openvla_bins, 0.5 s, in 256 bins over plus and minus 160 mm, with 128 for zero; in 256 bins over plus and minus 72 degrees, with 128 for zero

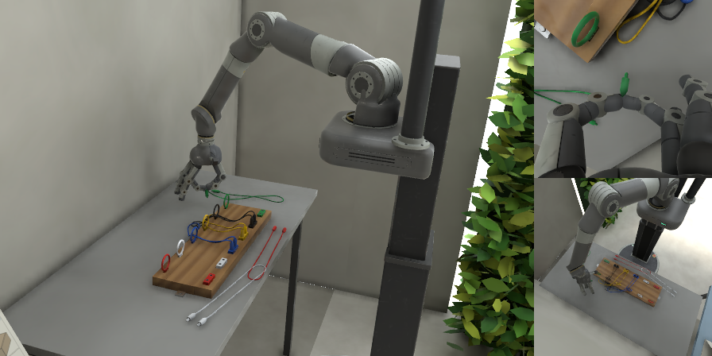R -222 42 2003, -5 94 35, -92 9 -38, 0, tips 0 -11 158, 30 95 176, 0 7 160, -30 95 176. Base. Camera 851, 6 -93 -37

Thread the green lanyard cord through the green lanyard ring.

133 133 118 116 75 108 0 128 128 128 128 128 128 128 128 128 128 128 128 128 128 128
